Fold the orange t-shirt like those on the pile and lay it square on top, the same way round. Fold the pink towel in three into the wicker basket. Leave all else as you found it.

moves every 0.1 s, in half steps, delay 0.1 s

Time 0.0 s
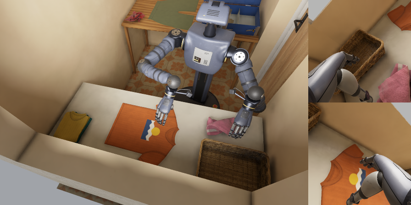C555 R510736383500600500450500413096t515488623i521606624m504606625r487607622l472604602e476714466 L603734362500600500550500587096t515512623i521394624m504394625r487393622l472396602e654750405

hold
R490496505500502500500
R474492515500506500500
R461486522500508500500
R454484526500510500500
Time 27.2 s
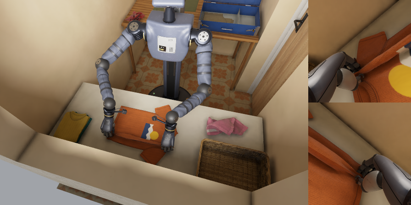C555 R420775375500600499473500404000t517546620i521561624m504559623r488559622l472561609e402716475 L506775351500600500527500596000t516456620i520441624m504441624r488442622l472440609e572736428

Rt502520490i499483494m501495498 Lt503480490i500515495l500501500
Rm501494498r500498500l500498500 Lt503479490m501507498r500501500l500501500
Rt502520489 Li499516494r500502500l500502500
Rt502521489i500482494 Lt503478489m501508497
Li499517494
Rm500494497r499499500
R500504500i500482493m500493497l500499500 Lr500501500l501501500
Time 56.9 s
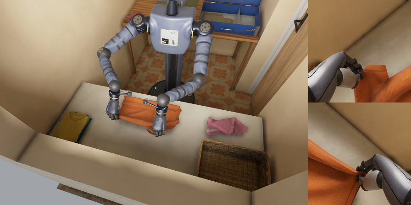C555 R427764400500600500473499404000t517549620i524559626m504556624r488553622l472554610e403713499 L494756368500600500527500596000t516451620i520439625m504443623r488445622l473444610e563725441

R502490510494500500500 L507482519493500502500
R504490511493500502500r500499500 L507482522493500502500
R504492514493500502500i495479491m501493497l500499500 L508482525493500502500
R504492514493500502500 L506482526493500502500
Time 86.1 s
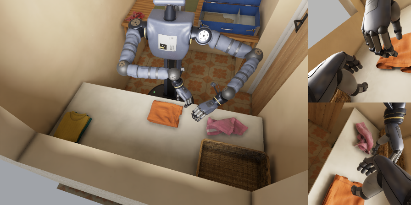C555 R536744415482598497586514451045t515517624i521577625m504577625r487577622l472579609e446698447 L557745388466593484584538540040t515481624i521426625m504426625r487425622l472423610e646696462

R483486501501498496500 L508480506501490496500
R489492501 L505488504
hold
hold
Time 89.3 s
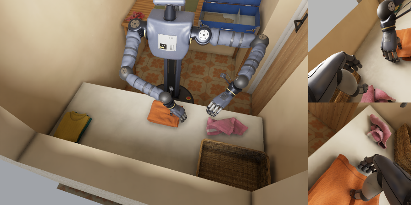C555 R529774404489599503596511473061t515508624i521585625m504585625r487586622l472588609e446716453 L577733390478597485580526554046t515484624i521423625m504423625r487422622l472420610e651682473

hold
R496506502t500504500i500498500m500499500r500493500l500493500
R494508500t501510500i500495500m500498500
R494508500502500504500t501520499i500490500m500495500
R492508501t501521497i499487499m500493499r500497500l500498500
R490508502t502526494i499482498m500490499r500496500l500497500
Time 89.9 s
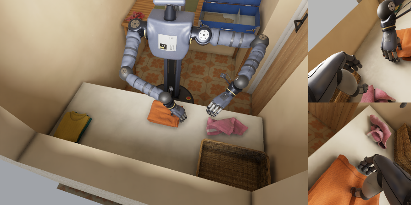C555 R529774404489599503596511473051t515517624i521583625m504583625r487580622l472581609e446716453 L577733390478597485580526554046t515484624i521423625m504423625r487422622l472420610e651682473

R490508502t501515496m500491499r500493500l500493500
R492506503t499483503i500504501m500499501r500499500l500499500
R493504502t498480505i501507502m500500502r500499500l500499500
R493504502l500501500
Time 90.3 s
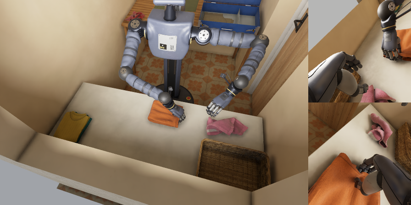C555 R527775405488599503596512473020t516536621i520568624m504573624r487574622l472576609e445716453 L577733390478597485580526554046t515484624i521423625m504423625r487422622l472420610e651682473

R493506502t499498500i500502501m500498501r500497500l500498500
R493508502t500505499i500499500m500499500r500494500l500494500
R492508503502500504500t501512498i500496499m500498499r500494500
R490508502t502520495i500491498m500496498
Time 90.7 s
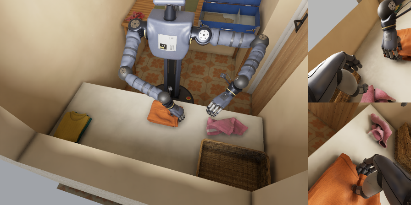C555 R527774405488599503596512473036t515521624i521572625m504574625r487573622l472575609e444716453 L577733390478597485580526554046t515484624i521423625m504423625r487422622l472420610e651682473

R490508502t503527491i500485497m500493498
R492506501t502525490i499485496m500492498r500498500l500498500
R493504502t502517493i499489497m500493499r500497500l500497500
R493502502t501510497i500491498m500494500r500495500l500495500
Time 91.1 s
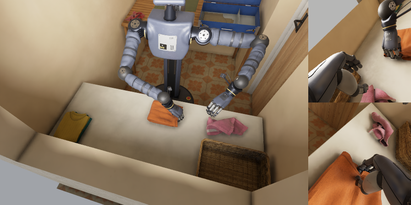C555 R525775405487599503595513473002t517546617i521560623m504567623r487569622l472571609e444716453 L577733390478597485580526554046t515484624i521423625m504423625r487422622l472420610e651682473

Rt501510497i500489498r500495500l500495500
R493504502502500501500t501511496i500488497m500496500r500495500l500495500
Rt501512494i499486495m500496499r500495500l501496500
R493506502500500503500t501512494i499486495m500496499l501496500
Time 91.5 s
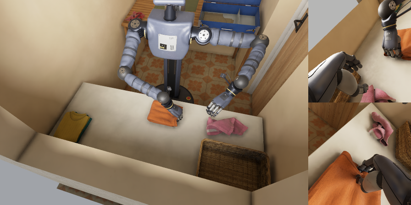C555 R525775405487599504595514473000t517548618i521561624m504562623r487563622l472565609e443716453 L577733390478597485580526554046t515484624i521423625m504423625r487422622l472420610e651682473

R492506503t501513494i500485495m500496499r500497500
R490506502t501514493i500484495l500498500
R490508502t501515493i500483494m500496499r500498500
R492508503i499482494l500498500
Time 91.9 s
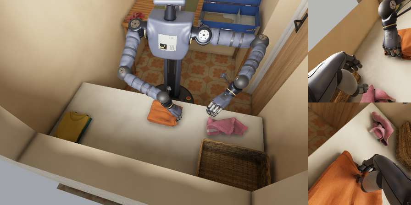C555 R524775406486599503595514473000t518549618i521562625m504559623r487559622l473561609e442716454 L577733390478597485580526554046t515484624i521423625m504423625r487422622l472420610e651682473

R492508503502500504500t501515492m500496499r500498499
R490508502t501516492i499481494l500498500
R490510502i499481493m500496499r500498500
R490510502l500499500
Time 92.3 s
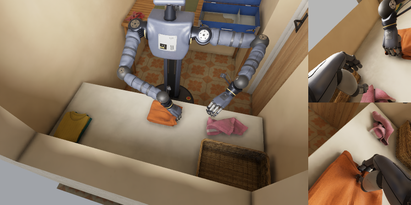C555 R523775406486599504595515473000t518549619i521562625m504557623r487557621l473559609e442715454 L577733390478597485580526554046t515484624i521423625m504423625r487422622l472420610e651682473

Rt501517491i498480493m501496499r500498500l500498500
hold
hold
Ri499479492m500496498r500499500
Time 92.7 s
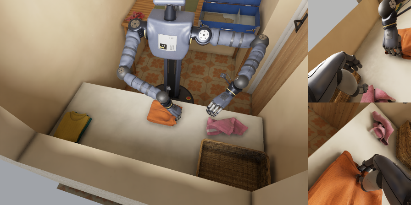C555 R523774406486599504595515473000t517549619i521562626m504556623r487556622l473557609e442715454 L577733390478597485580526554046t515484624i521423625m504423625r487422622l472420610e651682473

Rt502518490l500499500
Rr500499500
hold
hold
hold
hold
hold
Rr500499500
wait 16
R492502501
R489492501500500500500
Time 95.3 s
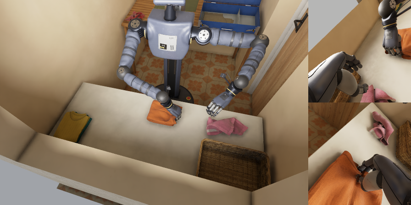C555 R523774406486599504595515473000t517549619i521562626m504556623r487554622l473556609e442715454 L577733390478597485580526554046t515484624i521423625m504423625r487422622l472420610e651682473

R490480502500500497500e483484499
R493470502498500496500e483482499
R494466500498500496500
R496464502498500496500
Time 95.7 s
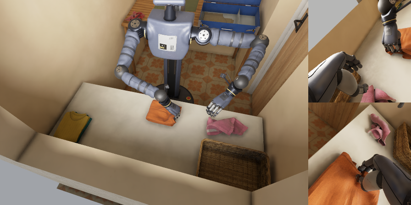C555 R521770406488599503595513473000t517549619i521562626m504555623r487554622l473556609e439713454 L577733389478597485580526554046t515484624i521423625m504423625r487422622l472420610e651682473

R495466503500500497500
R493468502500500497500
R494474500500500497500
R496478502500500497500
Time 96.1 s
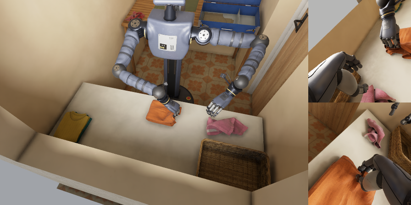C555 R520763407490599503596510473000t517549619i521562626m504555623r487554622l473556609e436711454 L577733390478597485580526554046t515484624i521423625m504423625r487422622l472420610e651682473

R499486502500500497500
hold
hold
hold
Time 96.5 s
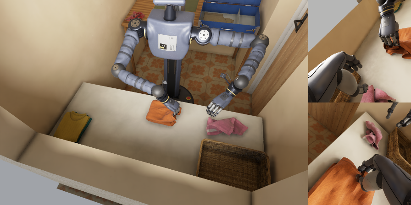C555 R520760407492600502596509473000t517549619i521562626m504555623r487554622l473556609e434710454 L577733390478597485580526554046t515484624i521423625m504423625r487422622l472420610e651682473

hold
hold
hold
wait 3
R500508500500500503500
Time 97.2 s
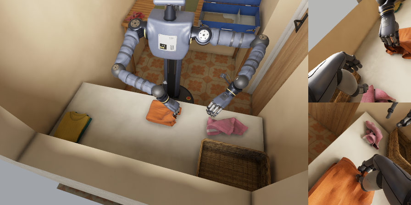C555 R520761407492600502596509473000t517549619i521562626m504555623r487554622l473556609e434710454 L577733390478597485580526554046t515484624i521423625m504423625r487422622l472420610e651682473

R503516500
R504524498502500504500
R507526498502500507500
R507528498502500507500
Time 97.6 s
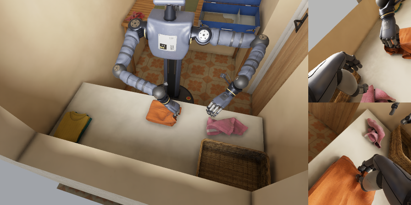C555 R520764407489599503596512473000t517549619i521562626m504555623r487554622l473556609e436711454 L577733390478597485580526554046t515484624i521423625m504423625r487422622l472420610e651682473

R506526500502500507500
R506524500500500506500
R504518498499500504500
R503510500500500503500
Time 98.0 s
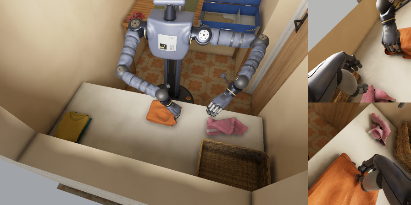C555 R521770406484599505595517473000t517549619i521562626m504555623r487554622l473556609e440712453 L577733390478597485580526554046t515484624i521423625m504423625r487422622l472420610e651682473

hold
R500500500
hold
Rt501516492i499480493m500497499
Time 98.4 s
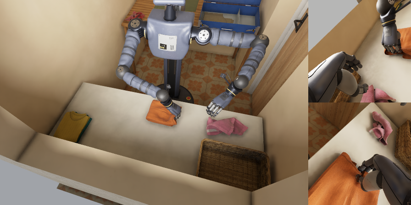C555 R522771406483598505595518473000t517549619i521562626m504555623r487554622l473556609e441712453 L577733390478597485580526554046t515484624i521423625m504423625r487422622l472420610e651682473

R500500500t501512495i499482494m500498500
R503500500t500510496i499484495m500499500
R506502500t500504498i500487495m501500500r500501500l500501500
R504502498t499492502i500494498m500504501r500505500l500505500
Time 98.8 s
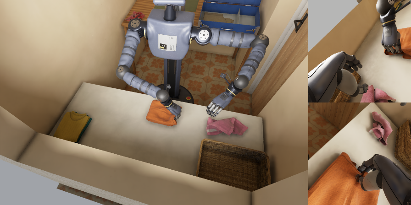C555 R522771406483598505595517473000t517549620i521562626m504555624r487554622l473556609e442713453 L577733390478597485580526554046t515484624i521423625m504423625r487422622l472420610e651682473

R504500498t498484504i500500499m500506502r500508500l500506500
R504500498t498483505m500507502r500507500l500506500
R504500498t499484503i500506500m500507501r500507500l500507500
R503500500t500493501m500504500r500504500
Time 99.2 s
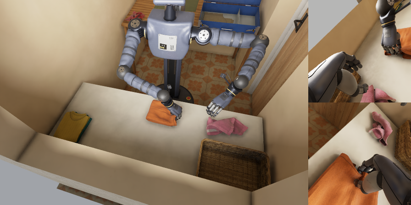C555 R523771406483598505595518473013t515534624i521561625m504562625r487562622l473562609e443713452 L577733390478597485580526554046t515484624i521423625m504423625r487422622l472420610e651682473

R504500501t500494500i500505500m500505500r500505500l500506500
R506500500t500498500m500502500
R504502498t500495500i500505500m500505500r500505500l500505500
R504502498t500497500i500503500m500503500
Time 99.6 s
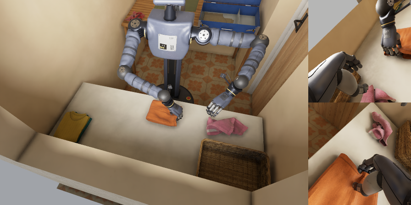C555 R524771406483598505595518473025t515527625i521567625m504567625r487567622l473569609e444713452 L577733390478597485580526554046t515484624i521423625m504423625r487422622l472420610e651682473

Rt500495500i500505500m500505500r500505500l500505500
R503500500l500504500
hold
Rm500501500
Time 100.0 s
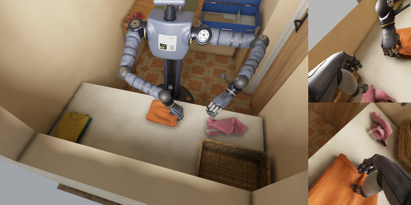C555 R525771405483598505595517473035t515522625i521572625m504572625r487572622l473574609e444713452 L577733390478597485580526554046t515484624i521423625m504423625r487422622l472420610e651682473

R500500500
hold
R500496500t500499500i500501500m500501500r500501500
R500484500500500497500
R500468500i500501500m500501500r500501500l500501500e491482495
R499458502500500497500t500499500e487474494
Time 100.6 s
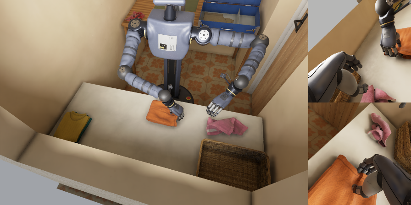C555 R525769405484599505595516473037t515521625i521573625m504573625r487573622l473575609e444713452 L577733390478597485580526554046t515484624i521423625m504423625r487422622l472420610e651682473

R499456502498500496500t500498500i500502500m500502500r500502500l500502500 L500498500
R496460502497500492500
R489464504498500487500t500497500i500503500m500503500r500503500l500503500
R472466508496500483500
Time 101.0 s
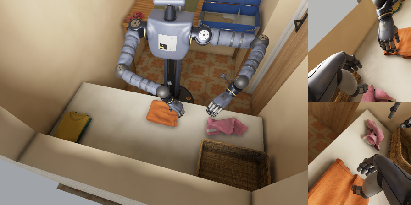C555 R525760406489599503596512473040t515519625i521575625m504575625r487575622l473577609e441708451 L577733389478597485580526554046t515484624i521423625m504423625r487422622l472420610e651682473

R454466514496500480500t500496500i500503500m500503500r500503500l500503500
R438470518494500479500
R429474521495500478500t501497500i500503500m500503500r500503500l500503500
R425480523495500478500t501497500r500503500l500503500
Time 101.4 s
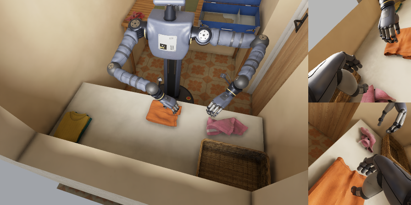C555 R514753408503600498596496473047t514516625i521578625m504578626r487578622l473580609e427710458 L577733389478597485580526554046t515484624i521423625m504423625r487422622l472420610e651682473

R427486521495500478500t500497500i500503500m500503500r500503500l500503500
R433494520495500478500
R442500519494500476500t500497500i500503500m500503500r500503500l500503500e446520564
R447504516494500476500
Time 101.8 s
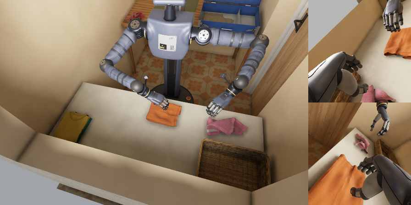C555 R500751413520598494594479473053t515513625i521581625m504581626r487581622l472584610e411715471 L577733389478597485580526554046t515484624i521423625m504423625r487422622l472420610e651682473

R449506514494500479500t500497500i500503500m500503500r500503500l500502500
R454506514496500480500
R457508513496500480500t500498500i500502500m500502500r500502500l500502500
R460512510494500482500
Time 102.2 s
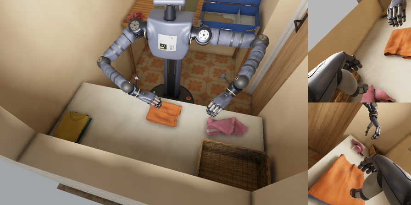C555 R490751416536593490589463475059t515510625i521584625m504584625r487584622l472586609e402720485 L577733389478597485580526554046t515484624i521423625m504423625r487422622l472420610e651682473

R464514509496500483500t500498500i500501500m500501500
R469512508497500485500i500501500m500501500
R475512508496500489500
R486508504
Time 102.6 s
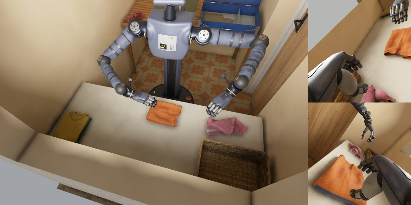C555 R483754418547587486584451476062t515508625i521585625m504585625r487585622l472588609e400725494 L577733389478597485580526554046t515484624i521423625m504423625r487422622l472420610e651682473

R496504502501500498500
R500500500
hold
hold
hold
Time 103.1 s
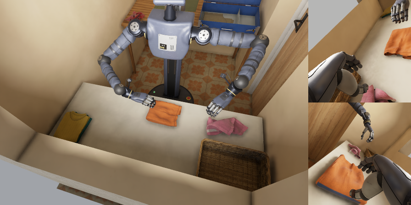C555 R482755418548587486583450476062t515508625i521585625m504585625r487585622l472588609e400726496 L577733389478597485580526554046t515484624i521423625m504423625r487422622l472420610e651682473

R500508500t500502500i500498500m500499500r501499500l500498500
R500516500500500503500t501509500i500495500m500497500r501496500l500495500
R499522502502502507500t500504500i500496500m500496500r500496500l500496500
R499524502502502507500t500503500m500498500r500494500l500495500
R499526502502502507500t500513498i500492499m500495499e497496497
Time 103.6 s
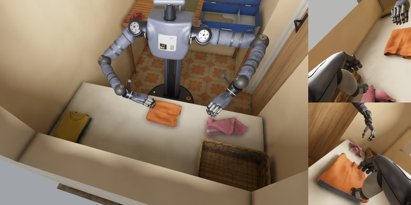C555 R482758418546588487584452475054t515514625i521581625m504583625r488582622l472583610e400726496 L577733389478597485580526554046t515484624i521423625m504423625r487422622l472420610e651682473

R500528503502502507500t500504500i500495500m500495500r500495500l500497500
R499522502500502506500t500502500m500495500r500497500l500497500
R499518502502502504500t500502500i500498500m500499500
R499510502t500499500i500500501m500498500
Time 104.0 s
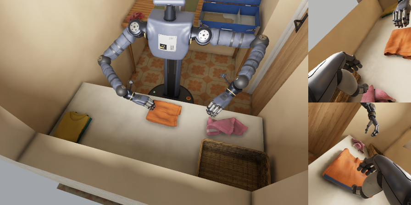C555 R482763419542590487586456474043t515519624i521576625m504578625r488577622l472580610e400726496 L577733389478597485580526554046t515484624i521423625m504423625r487422622l472420610e651682473

R500504500t500499500m500499500
Ri500501500
hold
hold
R500506500
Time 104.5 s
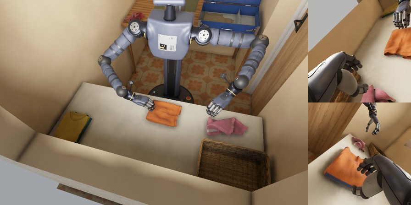C555 R481765419541591488586457473043t515518624i521576625m504576625r488576622l472578610e400727496 L577733389478597485580526554046t515484624i521423625m504423625r487422622l472420610e651682473

R500514500
R500520500
R499522502
R499522502
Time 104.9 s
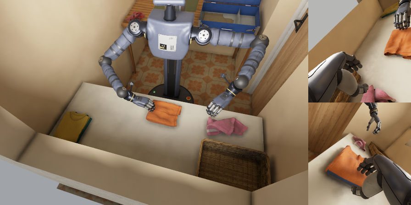C555 R481768419541590488586457473043t515518624i521576625m504576625r488576622l472578610e401728496 L577733389478597485580526554046t515484624i521423625m504423625r487422622l472420610e651682473

R500522500
R500520500
R500516500
R500508500
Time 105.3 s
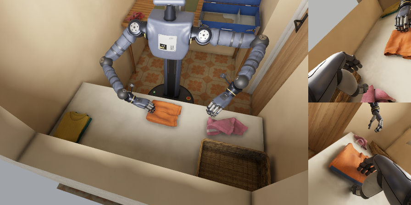C555 R481772419541590487586457473042t515519624i521576625m504576625r488576622l472578610e402730497 L577733390478597485580526554046t515484624i521423625m504423625r487422622l472420610e651682473

hold
Rt499498500
Rt499497500
Rt499498500r500497500l500498500
R503508500t500505500i500497500m500498500r500495500l500495500
Rt501513498i500493499m500496499r500495500
R504508498t502522495i500488498m500494499
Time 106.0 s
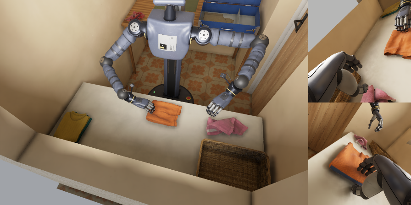C555 R481772419540591487586458473041t515520624i521576625m504576625r488574622l472576610e402730497 L577733390478597485580526554046t515484624i521423625m504423625r487422622l472420610e651682473

Rt502523493i500487497m500493498r500496500l500497500
R503502500t502524491i499485496m500490498r500495500l500496500
Ri499488497m500491498r500494500l500494500
R503502500t501509497m500494499r500495500l500495500
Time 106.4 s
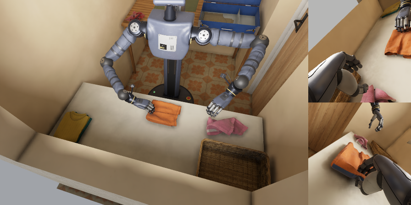C555 R482773418541591488586458473006t517544618i521563623m504567623r488569622l472571610e403731496 L577733389478597485580526554046t515484624i521423625m504423625r487422622l472420610e651682473

Rt501506499i500491498m500496500r500495500l500495500
R503502500t500505499m500496500r500495500l500496500
Rt501508498i500490498m500495500l500496500
R503502500r500496499l500496500
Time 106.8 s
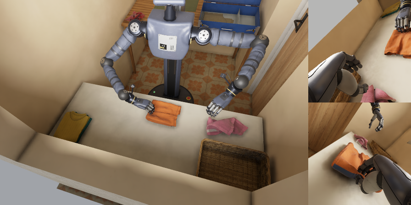C555 R482774418541590487586457473002t517546619i521562624m504563624r488564622l472565610e403731496 L577733389478597485580526554046t515484624i521423625m504423625r487422622l472420610e651682473

Rt501511496i500488497m501494499r500496499
R501504498t501512495i500487496m501494498r500495499l500497500
R503504500t501515493i499485495m500493497
Rt501517492i499484494m500492497r500496500l500498500
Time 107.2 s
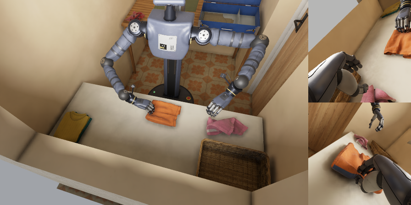C555 R483774418541590487586457473001t517545620i521561625m504561625r487560622l472561610e403731496 L577733390478597485580526554046t515484624i521423625m504423625r487422622l472420610e651682473

R503502500t502518491
R503504500t502519491i499483494m501492497l500499500
Rl500499500
R503504500t502519490i499482493r500498499l500498500
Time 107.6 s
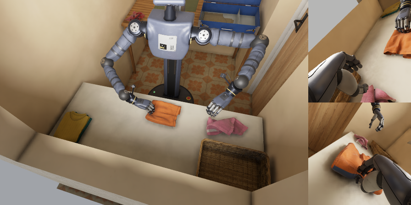C555 R483774418541590487586457473000t517546620i521562625m504560625r487558622l472559610e404731496 L577733390478597485580526554046t515484624i521423625m504423625r487422622l472420610e651682473

Rt502520490i500481493m500491497r500497499
R501504498
R501504498
Rm500490496r500497500l500499500
Rt502521489i498481492
hold
Ri499480492
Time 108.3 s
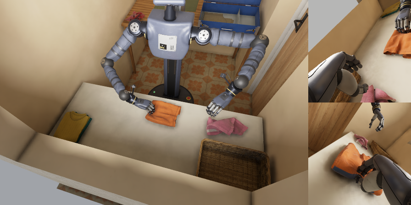C555 R484774418541590487586457473000t517546620i521561626m503560625r487556622l472556610e404732496 L577733390478597485580526554046t515484624i521423625m504423625r487422622l472420610e651682473

hold
hold
hold
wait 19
R501494498
